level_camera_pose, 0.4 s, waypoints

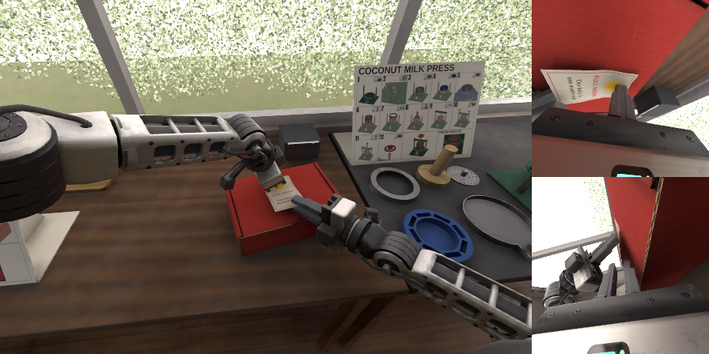R 72 411 341, -73 16 67, 11 99 -11, 13. L 26 415 423, 31 87 38, -37 -25 89, 0. Base. Head -16 44. Camera 511, 0 69 72, 100 0 0
R518603335427516567511599489013 L506604356531587538463475589000 B500500500 E500500

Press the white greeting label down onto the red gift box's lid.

R519603334427516567512599489015 L507605356530588537463475589000
